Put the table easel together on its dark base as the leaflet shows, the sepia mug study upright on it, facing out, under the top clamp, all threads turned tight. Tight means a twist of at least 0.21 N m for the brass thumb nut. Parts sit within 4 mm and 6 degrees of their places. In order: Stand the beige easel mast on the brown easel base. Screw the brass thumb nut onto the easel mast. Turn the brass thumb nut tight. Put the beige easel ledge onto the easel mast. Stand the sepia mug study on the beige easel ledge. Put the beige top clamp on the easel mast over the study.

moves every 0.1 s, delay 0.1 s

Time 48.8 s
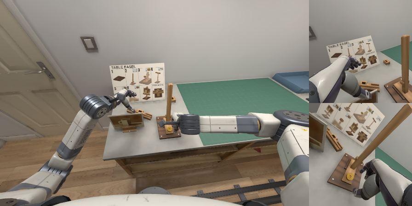C547 R527628330498600501499499600033t515513624i515580626m506543574r490540566l479539560e611572293 L469601350548584523506523403084t515503624i521404626m504403625r488403622l472403606e400617269

R535468522504495511500 L497535538490513502500t500493501i500504501m500501500
R536466522504494511500 L496538538490514502500t500497500i500503500m500501500
R537465523505494512500 L493541535491515502500t500495501i500504501m500503500
R536465523504494512500 L492544532493515503500t500503500i500498500m500501500
R536465523504494512500 L493545524495515503500t500494500i500502500m500502500
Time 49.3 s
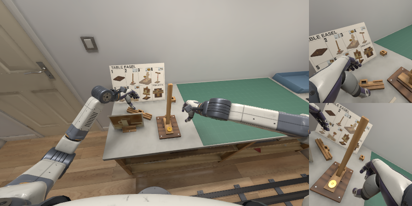C547 R542612340480598506490492599033t515513624i515580626m506543574r490540566l479539560e629561273 L467618367548588497483506402075t515498625i521408626m504407625r488406622l472405607e401612279

R537465523504495512500 L495546517497515504500t500487500i500506500m500503500
R537465523504495512500 L498541509499512504500t501481499i500510500m500505500
R536466523504495511500 L502530502500507502500t500507499i500497499m500498500
R535466523505494511500 L502518499
R533467521505495511500 L501508499
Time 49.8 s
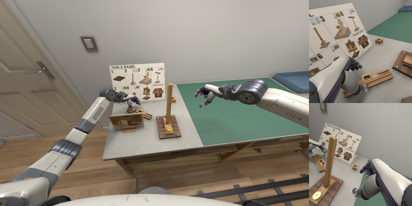C547 R560595352460591509484483597033t515513624i515580626m506543574r490540566l479539560e635554259 L464639374541590483462499408058t516485625i521414626m504411625r488406622l472405607e405610285

R528473517504496510500
R520482512502497507500
R511490508501497504500 Lt500501500
R504496504
L500500500
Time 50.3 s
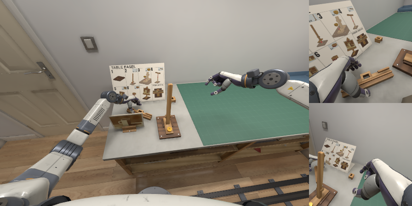C547 R572583360447584511480475595033t515513624i515580626m506543574r490540566l479539560e636553256 L465641374541590483462500408077t515499624i521407625m504407625r488406622l472405607e406611284

hold
R500500499
L501501500t500495500i500507500m500505500r500504500l501511503
L502507499l501512502
L504513499501501501500i500507500m500505500r500504500l500510502
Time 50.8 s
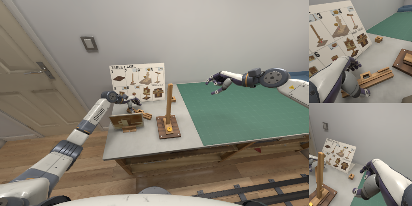C547 R572582360447584511480475595033t515513624i515580626m506543574r490540566l479539560e636553257 L465641374541590483462500408072t515497625i521411625m504410625r488409622l472411609e406611284

L504516498t500496500i500506500m500505500r500505500l500505500
L504514498t500496500i500506500m500505500l500505500
L503513498t500496500i500506500m500505500r500505500l500504500
L503512499t500496500i500505500m500505500r500505500l500505500
L502508500t500496500i500505500m500505500r500505500l500505500
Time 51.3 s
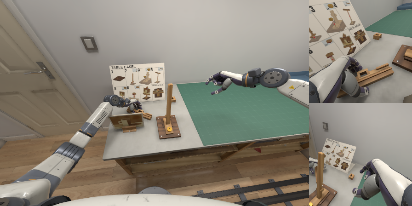C547 R572582360447584511480475595033t515513624i515580626m506543574r490540566l479539560e636554257 L467648374540590484461501408055t515490624i521422625m504418625r488417622l472422609e408613283

Lt500496500i500505500m500505500r500505500l500505500
Lt500495500i500504500m500505500r500505500l500505500
R500502504 Lt500495500i500504500m500505500r500505500l500505500
Lt500495500i500504500m500505500r500505500l500505500
Lt499500500m500500499r500505500l500505500
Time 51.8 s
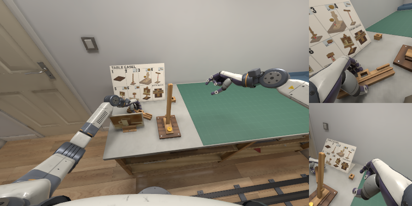C546 R572582360447584511480474595033t515513624i515580626m506543574r490540566l479539560e636554258 L467648374540590485461502408046t515486625i521427625m504424626r488424622l472430609e408613284

Li500504500r500505500l500505500
Li500504500r500505500l500505500
Li500504500r500505500l500505500
Lt501499500i500505500m500499501r500505500l500505500
Li500505500r500506500l500505500
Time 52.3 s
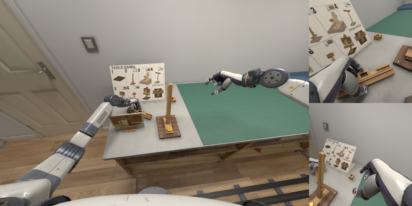C546 R572582360447584511480474594033t515513624i515580626m506543574r490540566l479539560e636554258 L467647374540590485461502408045t514487625i521431625m504424625r488432622l472438609e408613284

Lt501494499i500502499m500501500r500500499l500491500
Lt501487498i499505498m500503499r500498500
L501502498498500502500t500490499i499502499m500501499r500495500l500490500
L500491500499500505500t500501501i500492501m500493501r500487501l501489501
L498483502500501507500t500512501i500481501m500487501r500482501l499479499
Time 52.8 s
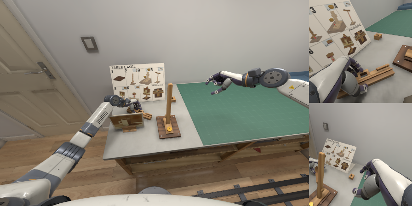C547 R572582360447584511480475595033t515513624i515580626m506543574r490540566l479539560e636553257 L467647373539591484461500408041t516482624i521430625m504423625r488431622l472429610e408613284

L497481502502500507500t499517500i500478500m500485500r500479500l499478497
L498487499501500505500i500485499l500486497
Lr500492499
hold
L500501501
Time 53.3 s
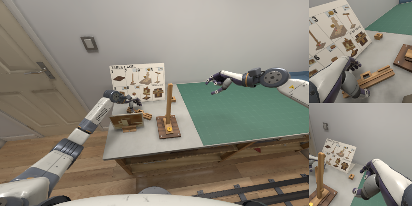C547 R572582360447584511480475595033t515513624i515580626m506543574r490540566l479539560e636553257 L466641374531594485461498408077t515499624i521407625m504407625r488407622l472405607e406610286

hold
hold
hold
hold
hold
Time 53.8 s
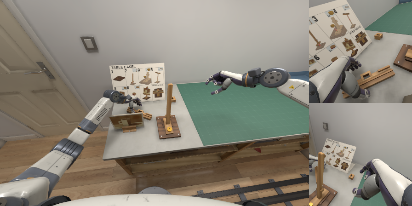C547 R572582360447584511480475595033t515513624i515580626m506543574r490540566l479539560e636553257 L466641374531594485461498408077t515499624i521407625m504407625r488407622l472406607e406610286

Le495496501
Le486488504
Le480480507
Le479477508
L500500500e480476508
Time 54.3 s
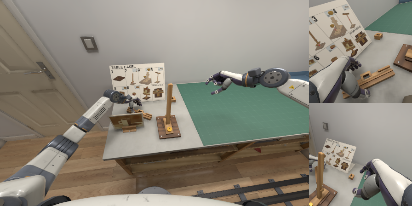C547 R572582360447584511480475595033t515513624i515580626m506543574r490540566l479539560e636553257 L466641374531594485461498408077t515499624i521407625m504407625r488406622l472406607e400603288

Le482475509
Le484475509
Le486474509
Le488475509
Le490474509
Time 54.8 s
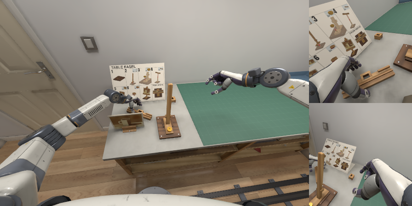C547 R572582360447584511480475595033t515513624i515580626m506543574r490540566l479539560e636554257 L466641374531594485461498408077t515499624i521407625m504407625r488406622l472406607e393593292

Le493481506
hold
hold
hold
L500505499499500497500t500494500i500505500m500505500r500505500l501504501
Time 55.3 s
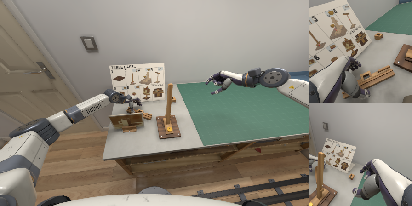C547 R572582360447584511480475595033t515513624i515580626m506543574r490540566l479539560e636553257 L466641374531594485461498408077t515499624i521407625m504407625r488406622l472406607e390586294

L500511498499500494500
L500515498499500493500t500494500i500505500m500505500r500505500l500505501
L501515498499499495500t500495500i500505500m500505500r500505500l500508501
L502515498499499497500t500495500i500505500m500505500r500505500l500507501
L503513498t500495500i500505500m500505500r500505500l500506500
